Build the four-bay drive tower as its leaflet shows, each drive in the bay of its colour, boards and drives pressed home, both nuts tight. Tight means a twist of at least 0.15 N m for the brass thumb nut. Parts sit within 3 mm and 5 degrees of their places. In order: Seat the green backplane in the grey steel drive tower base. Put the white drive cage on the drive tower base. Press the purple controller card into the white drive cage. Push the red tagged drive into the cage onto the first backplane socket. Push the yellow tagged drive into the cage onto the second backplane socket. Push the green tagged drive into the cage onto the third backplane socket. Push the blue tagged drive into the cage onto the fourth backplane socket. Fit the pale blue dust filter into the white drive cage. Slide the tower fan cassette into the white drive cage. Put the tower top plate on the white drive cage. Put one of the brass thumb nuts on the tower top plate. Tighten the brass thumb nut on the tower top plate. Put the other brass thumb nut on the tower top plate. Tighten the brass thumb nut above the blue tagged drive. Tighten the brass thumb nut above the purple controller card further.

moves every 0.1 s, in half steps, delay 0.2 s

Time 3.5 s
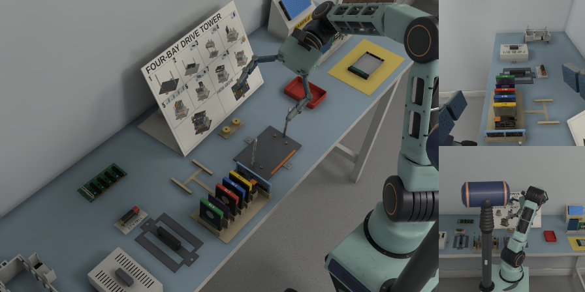C550 R536729478441541430420478555138e613660458

hold
B500501500
B501504500
B501507500
B502511500
B503515500
B503519500
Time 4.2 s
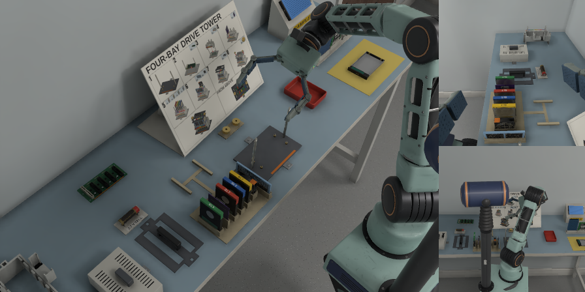C550 R535729478441541430420478555138e612660457

B503522500
B504525500
B505527500
B505530500
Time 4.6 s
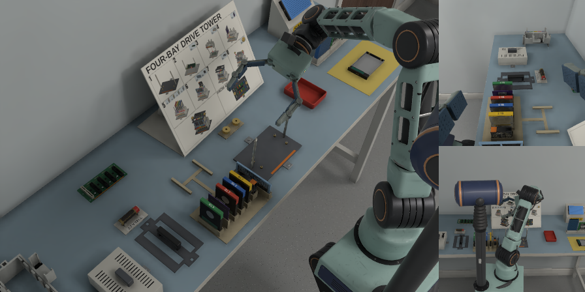C550 R528729473441541430420478555138e606660453

B505533500
B506534500
B506536500
B506537500
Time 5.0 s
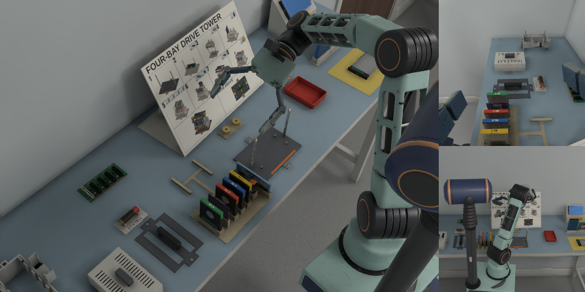C550 R517729466441541430420478555138e595660445

B506537500
B507538500
B507538500
B507538500
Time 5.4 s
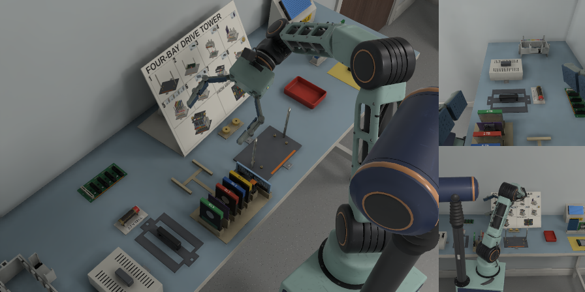C550 R503729457441541430420478555138e581660437

B506537500
B506537500
B506536500
B506533500
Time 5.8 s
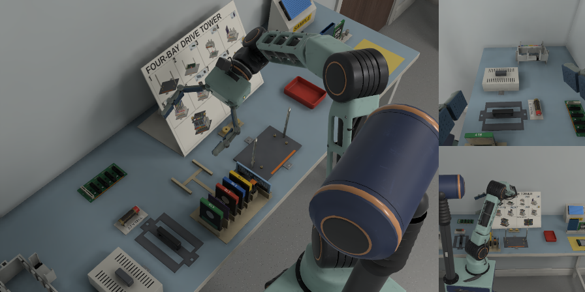C550 R489729448441541430420478555138e567660428

B505531500
B505530500
B504527500
B504524500
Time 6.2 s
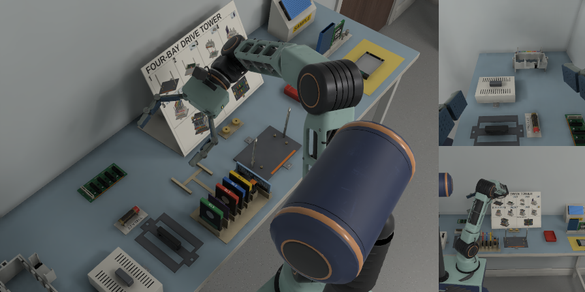C550 R477729440441541430420478555138e554660419

B504521500
B503517500
B502514500
B502510500
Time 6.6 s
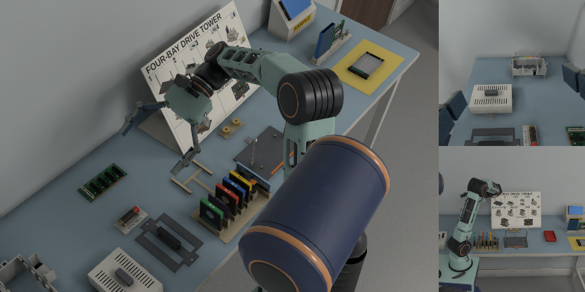C550 R467729434441541430420478555138e545660413

B501507500
hold
hold
hold
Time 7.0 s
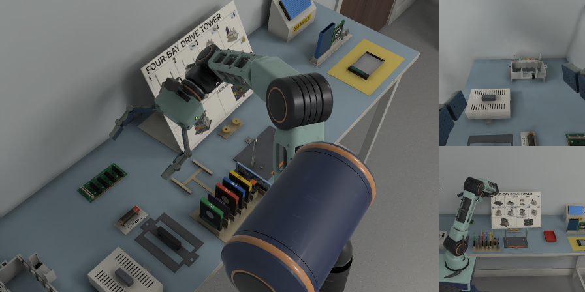C550 R463729431441541430420478555138e541660411

hold
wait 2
R500502500
R499508499500502500500
R497514497499506499500
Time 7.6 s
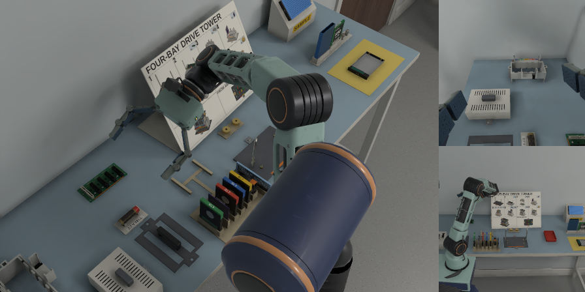C550 R463729431441541430420478555138e541660411

R497518497499508499500
R497524497499510499500
R497532497499514499500e494494487
R497538494500516497500e492492483
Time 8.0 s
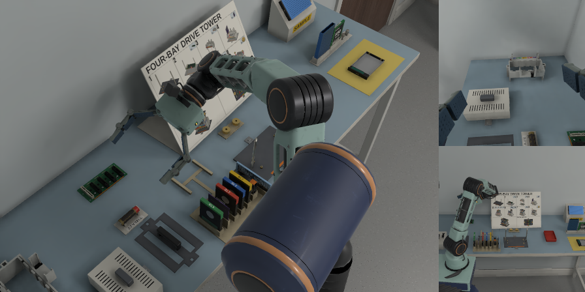C550 R463732431438541433422479559138e541660410

R497542494500518494500e495492483
R494546503503524494500
R484542518507530493500
R474532534515534492500
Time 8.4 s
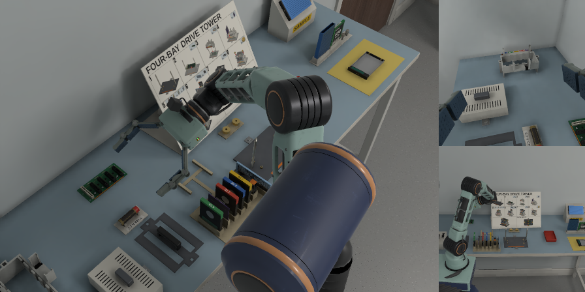C550 R462741430431542441430481569138e540658408

R471520551519536491500
R470514562519538491500e507486466
R474512570519542491500e510488466
R485512573520544490500e507488461
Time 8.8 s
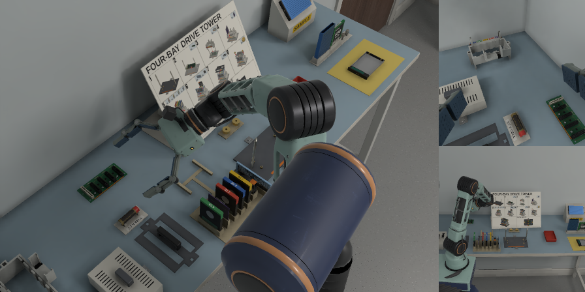C550 R456748438421551465448476582138e540656402

R497510576520548487500e505486455
R508508577518550487500e505486455
R522508577519552485500e504488453
R539508575518554484500e501490450
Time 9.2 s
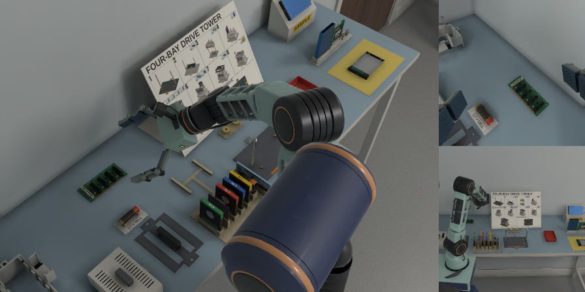C550 R453750454420560500476467591138e541653394

R552506572516556482500e501492450
R564502567516558482500e499492452
R574498557514560482500
R572496543506564489500
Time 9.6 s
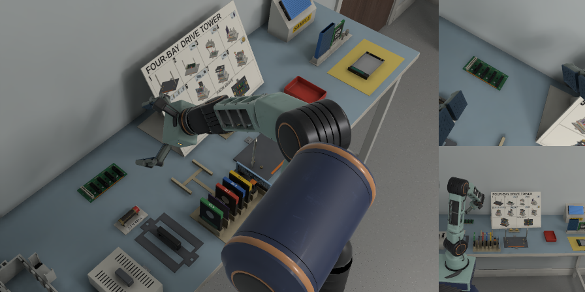C550 R462752471436566538508456590138e542651385

R538496527494568505500
R504500507482570522500
R488504492475568529500e498502515
R486510475474558521500e503502524
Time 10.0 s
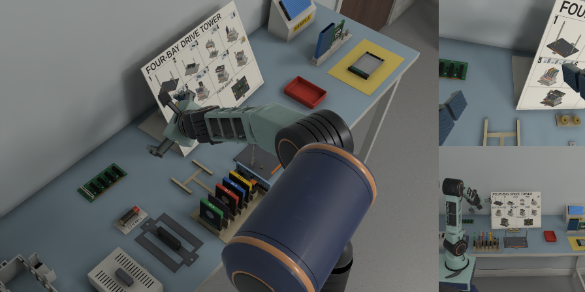C550 R474751479463568563549457576138e541650378

R480514469479534500500e511506544
R467512470488492473500
R467508479493466457500
R470506479493458457500
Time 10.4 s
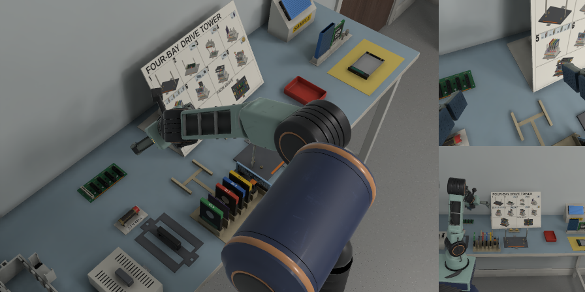C550 R470753474478576562573471562138e542651383

R473506473490456460500
R477504469489454464500
R477502466487454465500e513520559
R480500464484454468500
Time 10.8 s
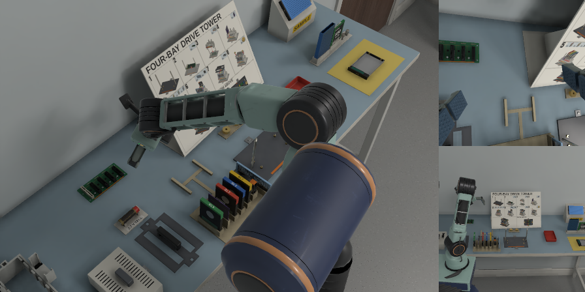C550 R464754469486585551539457581138e543654396

R485498463481454471500
R489496461483454475500
R490494460483454478500
R492492461481456479500
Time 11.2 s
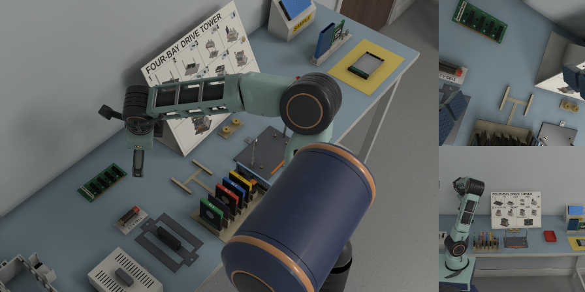C550 R460754461491592537498463593138e545659409

R493490463481458482500
R497488464482458486500
R500488467484462488500
R500488470483464491500
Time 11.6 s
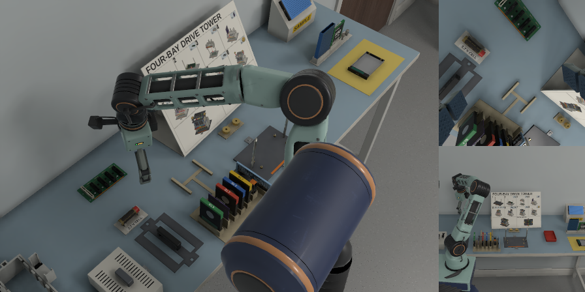C550 R459752452495597522462478590138e546664418

R500488473485468492500
R502488476485472492500
R501490477486474494500
R502492482489478497500
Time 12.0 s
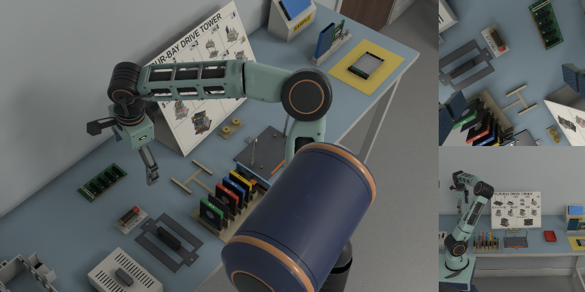C550 R459749446498600509439491578138e547668424

R503492486493482498500
R502494490493486498500
R502496493496492498500
R500498497497496500500
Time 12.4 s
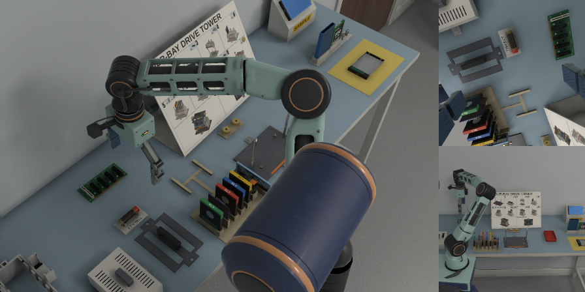C550 R460747442499600502427498568138e547671428

hold
hold
R482510516500500500460
R460520534500500500460
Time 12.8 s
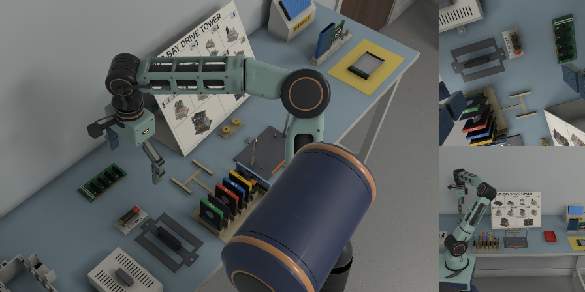C550 R460747441500600500425500566138e547672429

R443530550500500500460
R432534556500500500460
R429536559500500500460
R429538559503500500460
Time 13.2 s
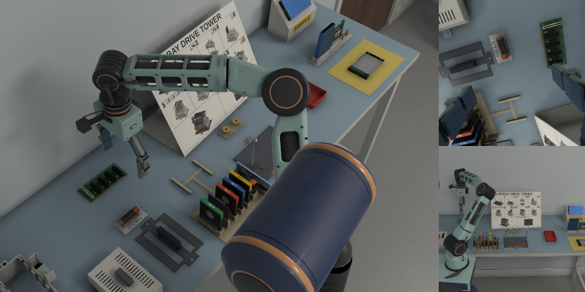C550 R450751449500600499424500566108e539676434

R434542558504500502472
R440550552
R456566540
R472576523
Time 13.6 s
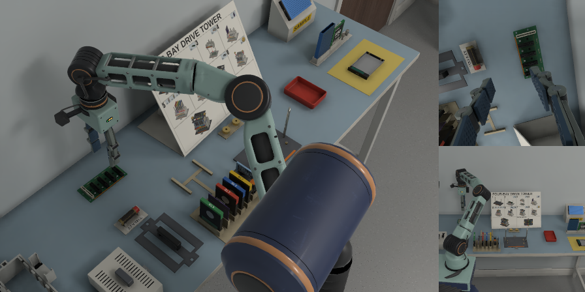C550 R436760462501600499424501565058e522688440

R487580512
R494576505
R499560501
R500544500
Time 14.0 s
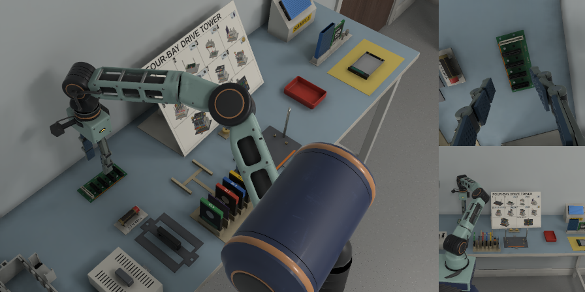C550 R430777466500600500424500565058e515698443

R500522500
hold
hold
R500524503
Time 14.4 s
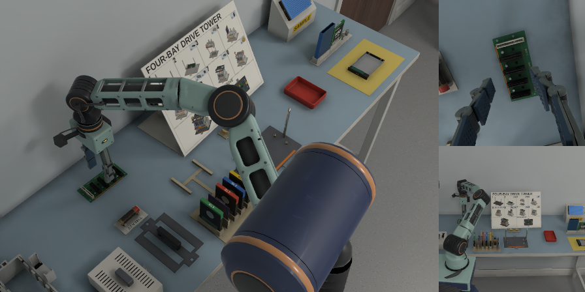C550 R430785466500600500424500565058e515701445

R498546507
R498552507
R498544504501500499500
R500536500
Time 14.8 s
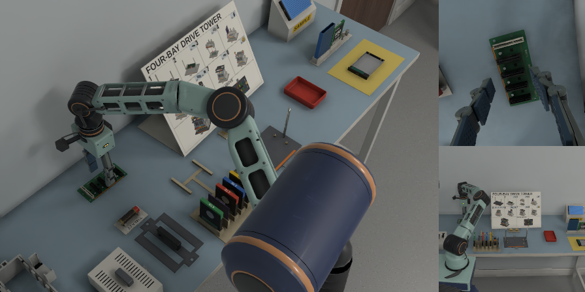C550 R430791467500600500424500565058e514704446

R500528500
R501514501
R500506500
hold
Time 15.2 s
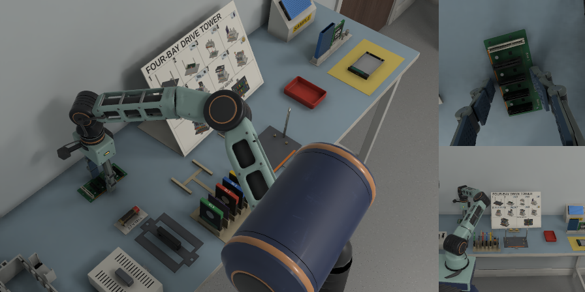C550 R430798467501600501424500565058e513707447

hold
R500498500500500500460
R500498500500500500460
R500500500500500500460
R500500500500500500460
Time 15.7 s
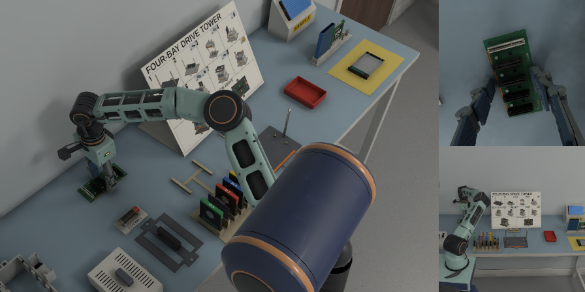C550 R430798467501600501424500565056e513708448

R500500500500500500460
R500500500500500500490
R500500500500500500490
R500500500500500500490
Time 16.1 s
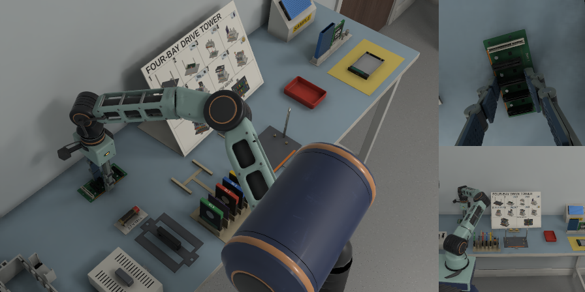C550 R430798467501600501424500565041e513708448

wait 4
R500482500
R500460500
R500436500
R500418500
R500404500
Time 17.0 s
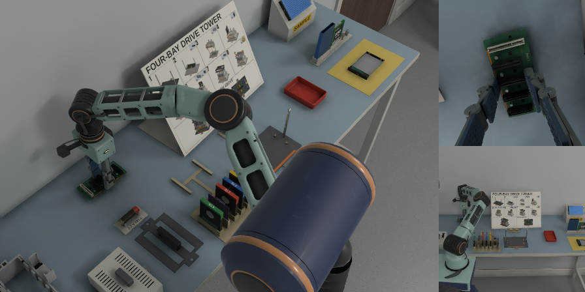C550 R430794467500600501424500565041e513706447

R503398500
R518404505
R536412513
R563438521
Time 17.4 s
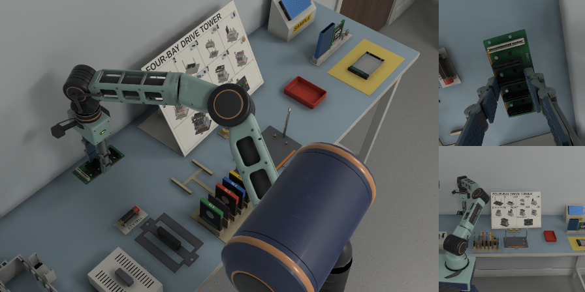C550 R430775468500600501424500565041e515698443

R584468529497500500500
R596488534
R598496533
R598500533
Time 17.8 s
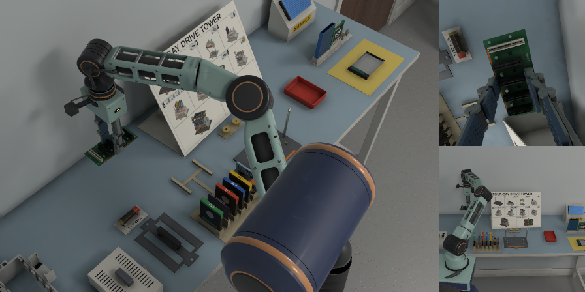C550 R443761472500600501424499565041e526690442

R599500534
R597500536
R599500534
R599500534
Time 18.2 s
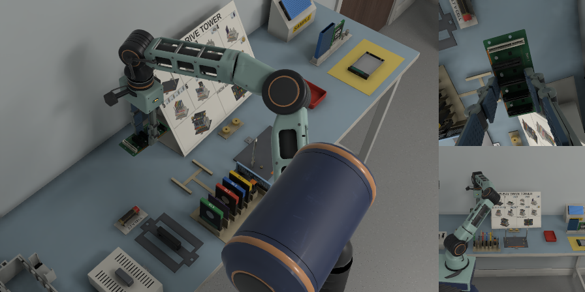C550 R464760480500600500424500565041e544686442

R598500533
R598500533499498499500
R596500534
R597500536
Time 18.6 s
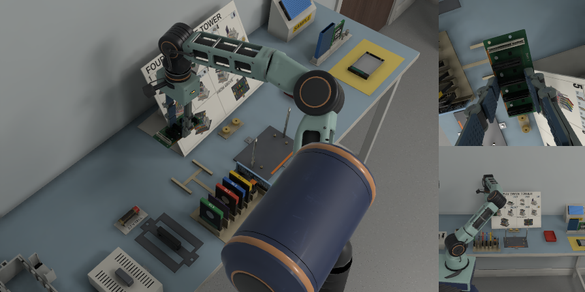C550 R486760487500600500424500565041e560684439

R596500534
R596500534
R599500534
R598500533
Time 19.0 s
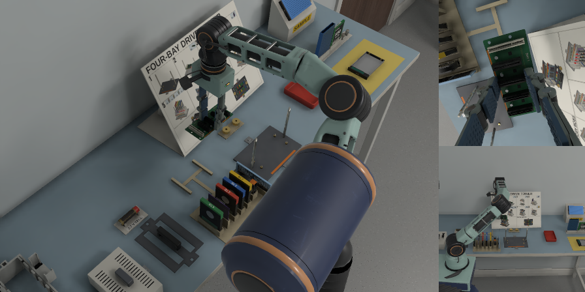C550 R507760495500600500424500565041e572684436

R595504533
R588520531500498500500
R575540526
R552562518
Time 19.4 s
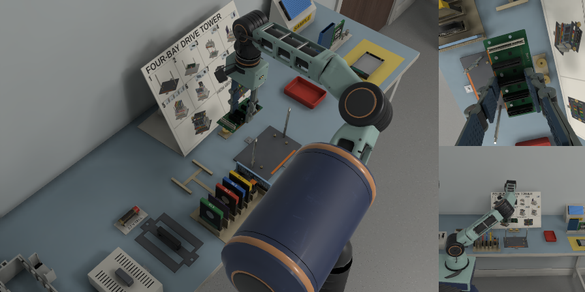C550 R528761502500600500424500565041e582687433

R524578508e524534511
R506584503e518536514
R500580500
R499564499
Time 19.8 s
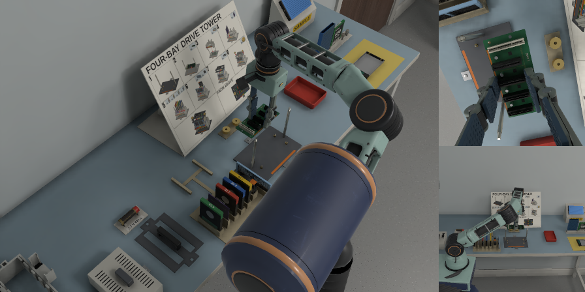C550 R540773507500600499423500564041e589693434

R500548500
R500522500
R499506499
hold
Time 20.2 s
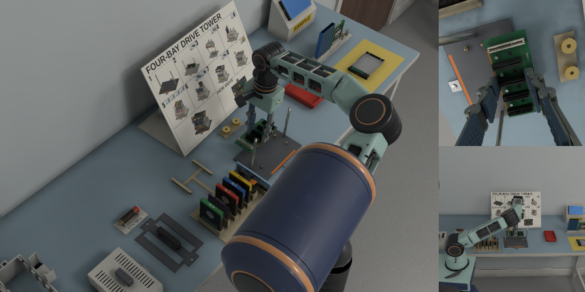C550 R540788507500600500423500564041e590699437

hold
R519506488501500499500
R537510475
R544512465503500500500
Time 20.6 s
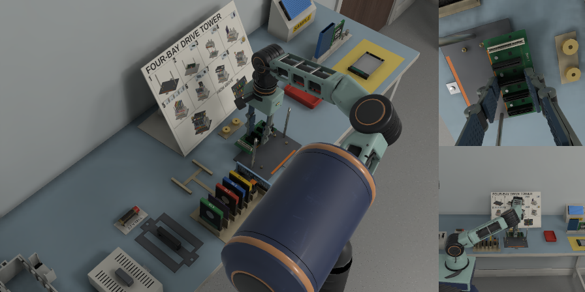C550 R540789506500600500423500564041e590699437

R541514465
R526516479
R510518491
R501522499
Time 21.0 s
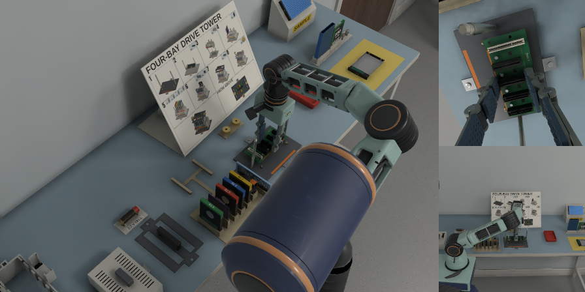C550 R548791500501600502423499564041e597697430

R500520500
R500520500
R500528500
R500540500
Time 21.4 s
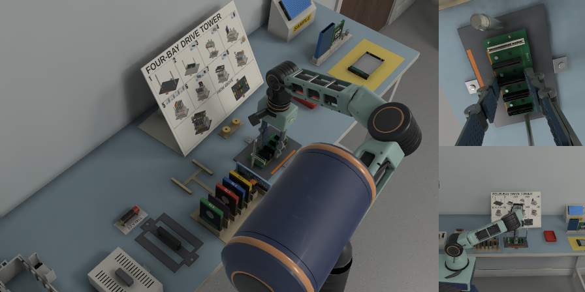C550 R549795499501600501423500564041e598698430

R501546501
R501548501
hold
hold
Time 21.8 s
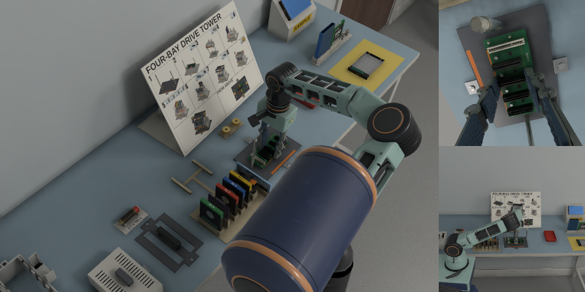C550 R549795499501600502423499564041e598698431

R501528501
R501512501
R501502501
R501496501
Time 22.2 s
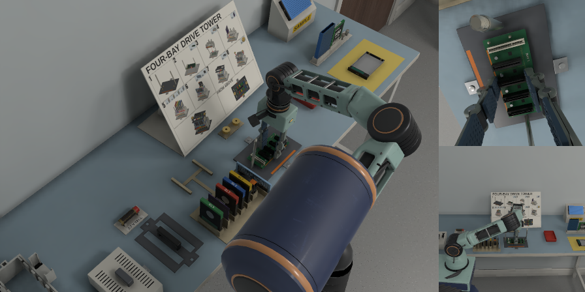C550 R549795499501600502423500564041e598698430

hold
hold
hold
R501500501500500500512
hold
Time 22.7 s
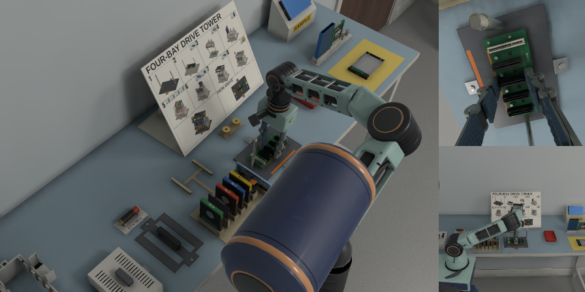C550 R549795499500600501423500564041e598698430

hold
hold
hold
hold
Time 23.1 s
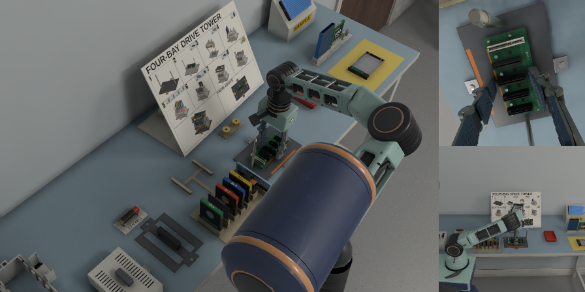C550 R550795499500600501423500564053e598698430

R499478499
R499452499
R500426500e498476483
R500412500
R493400495
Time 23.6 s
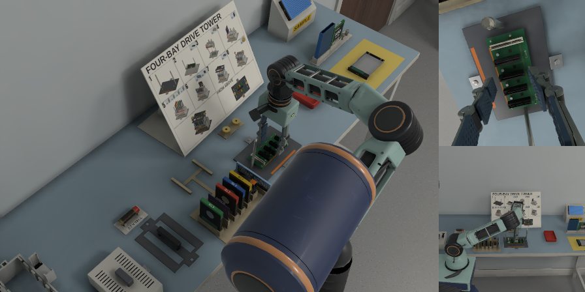C550 R550788499501600501423500564053e598696429

R484400488
R460420471
R437446455499500501529
R420472443
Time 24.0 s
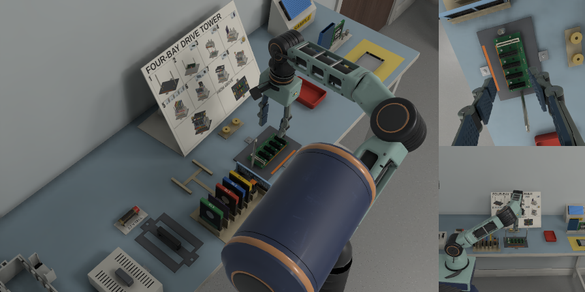C550 R547767497500600502423499564053e596688424

R414492438499500499500
R412500437
R412500437
R412500434
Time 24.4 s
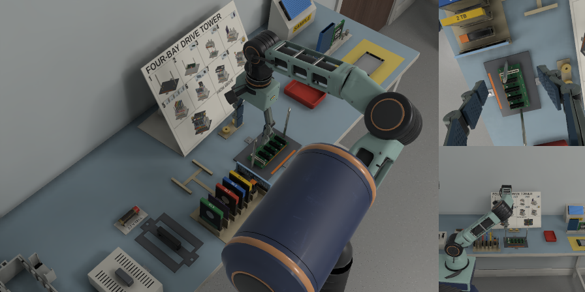C550 R530762484501600501423500564082e590680420

R414502435
R414500438
R414500438
R414500438499502501500
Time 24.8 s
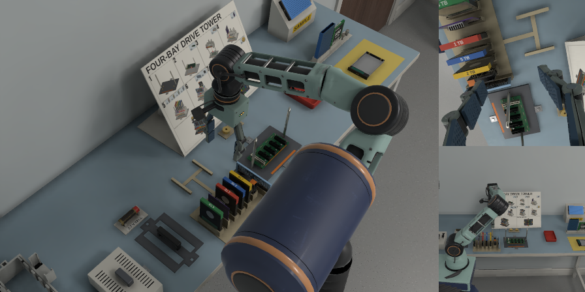C550 R511762470501600501423500564082e582674420

R411500435
R412500434
R415500437
R415500440
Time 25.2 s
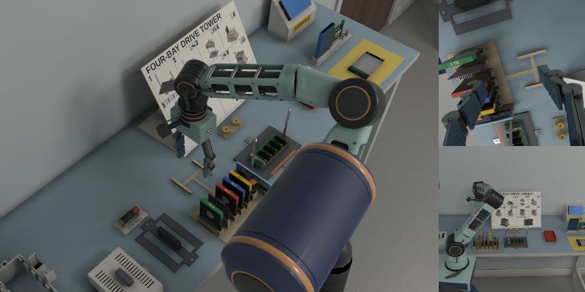C550 R492762456501600501424500565082e571670421

R414500438
R412500437
R412500437
R414500438
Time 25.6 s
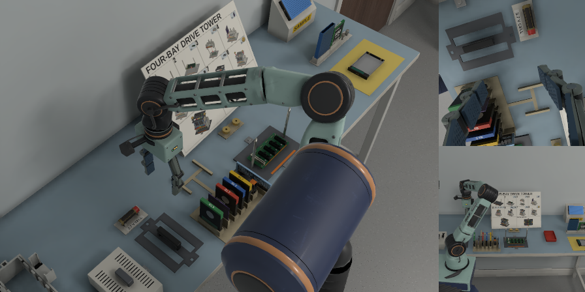C550 R473762441501600501424500565082e557668423

R414500438500500503500
R414500435
R415500437
R412500437
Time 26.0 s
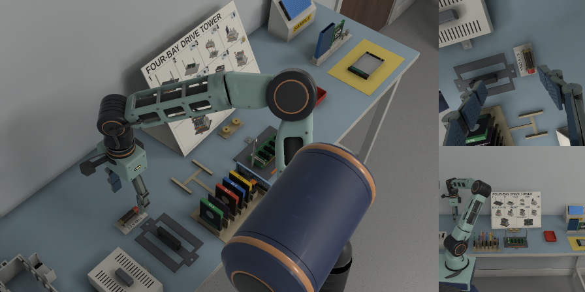C550 R454762427501600501424500565082e540669425

R412500437499500501500
R412500437
R415500437
R414500435
